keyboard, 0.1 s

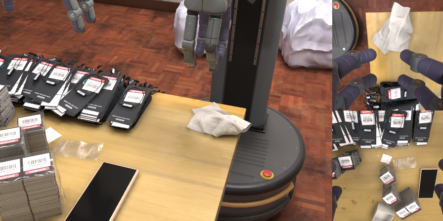R -229 286 704, 0 100 0, 95 0 -31, 151, tips 22 -87 176, 22 87 176, -22 87 176, -22 -87 176. L 86 393 742, 1 100 0, -34 0 -94, 35, tips 22 27 176, 22 -27 176, -22 -26 176, -22 27 176. Camera 547, 0 58 81, 100 0 0

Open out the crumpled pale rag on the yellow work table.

L> a4 f9 s1 e1
